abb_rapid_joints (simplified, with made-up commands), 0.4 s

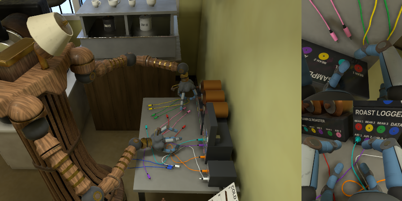R joints 26 50 -106 106 -28 -49 -142, 683 224 92, 78 59 -21, 30 -64 -71, 76, tips 0 -48 179, 47 0 179, 0 48 179, -48 0 179. L joints 80 75 -90 84 76 -76 -5, 676 663 72, 21 -3 -98, -97 15 -21, 23, tips 0 21 163, 146 0 157, 0 -21 163, -146 0 157. Torso joints 351. Base. Camera 921 -841 1328, -27 72 -64, 95 32 -5
T_ROB_R: MoveAbsJ [26.4,49.7,-105.6,105.6,-28.3,-49.0,-142.2], v10, fine, tool0;
T_ROB_R: g_MoveTo 76.3;
T_ROB_R: Set_thumb [0.0,-48.1,179.0];
T_ROB_R: Set_index [47.4,-0.1,178.7];
T_ROB_R: Set_middle [0.0,47.9,179.0];
T_ROB_R: Set_ring [-47.7,0.2,178.6];
T_ROB_L: MoveAbsJ [79.6,75.1,-89.8,83.5,75.9,-76.3,-5.0], v10, fine, tool0;
T_ROB_L: g_MoveTo 22.5;
T_ROB_L: Set_thumb [0.0,21.1,162.9];
T_ROB_L: Set_index [146.5,-0.1,156.9];
T_ROB_L: Set_middle [-0.2,-21.0,162.8];
T_ROB_L: Set_ring [-145.6,-0.1,157.4];
Set_torso [351.2];
Set_base [0.0,0.0,0.0];

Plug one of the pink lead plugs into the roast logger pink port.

T_ROB_R: MoveAbsJ [41.1,49.0,-116.0,111.9,-42.3,-24.0,-137.3], v300, fine, tool0;
T_ROB_R: g_MoveTo 76.8;
T_ROB_R: Set_thumb [0.0,-48.2,178.6];
T_ROB_R: Set_index [47.3,0.1,178.7];
T_ROB_R: Set_middle [0.1,48.3,179.2];
T_ROB_R: Set_ring [-48.4,0.5,179.3];
T_ROB_L: MoveAbsJ [79.5,75.0,-89.8,83.3,75.8,-76.2,-5.0], v10, fine, tool0;
T_ROB_L: Set_thumb [0.0,20.5,162.7];
T_ROB_L: Set_index [146.4,-0.1,157.0];
T_ROB_L: Set_middle [-0.2,-20.6,162.4];
T_ROB_L: Set_ring [-145.1,-0.1,157.8];
Set_base [0.2,0.1,0.0];
